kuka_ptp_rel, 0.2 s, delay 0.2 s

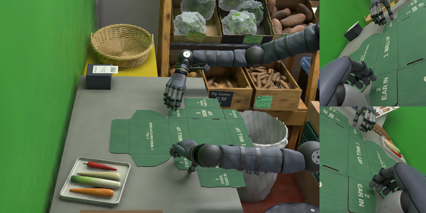R joints 50 27 -29 49 93 -72 -76, 664 -216 26, 12 30 -94, 34 88 33, 52, tips 18 14 124, 21 81 126, 4 81 125, -12 81 122, -27 83 109. L joints 51 22 -31 48 90 -70 -74, 672 160 27, 11 -31 -95, -31 89 -33, 54, tips 15 -11 124, 21 -81 126, 4 -81 125, -12 -81 122, -28 -83 109. Torso joints 717. Base. Camera 895 1300 954, -9 -85 -52, -100 7 5

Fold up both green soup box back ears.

R: PTP_REL {A1 0.03, A2 -0.75, A3 -0.24, A4 0.10, A5 -0.47, A6 0.57, A7 0.57}
R: GRIP(52.8)
L: PTP_REL {A1 0.09, A2 -0.86, A3 -0.26, A4 -0.21, A5 -0.47, A6 0.59, A7 0.43}
L: GRIP(53.2)
